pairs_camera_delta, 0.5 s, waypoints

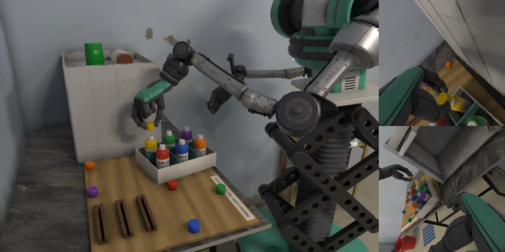R 138 -95 1096, 12 54 -83, -93 35 9, 96, tips 15 -12 123, 21 106 124, 4 106 125, -13 107 122, -28 104 102. L -115 -9 840, 0 93 37, 97 -9 23, 19, tips 15 -30 124, 24 -63 125, 6 -64 125, -11 -43 56, -22 -42 51. Base. Camera 1146, 1 -93 -37

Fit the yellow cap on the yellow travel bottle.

R: position x=+0 y=+0 z=+0 thumb thumb_x=+0 thumb_y=+0 thumb_z=+0 | L: position x=+1 y=+16 z=+5 rotation rx=+0.1 ry=+0.0 rz=+0.1 grip=-15 thumb thumb_x=+1 thumb_y=-14 thumb_z=-4 index index_x=-1 index_y=+6 index_z=-2 middle middle_x=+0 middle_y=+8 middle_z=-3 ring ring_x=+0 ring_y=+0 ring_z=+0 little little_x=+0 little_y=+0 little_z=+0 | base forward=+0 left=+0 turn_left=+0.0
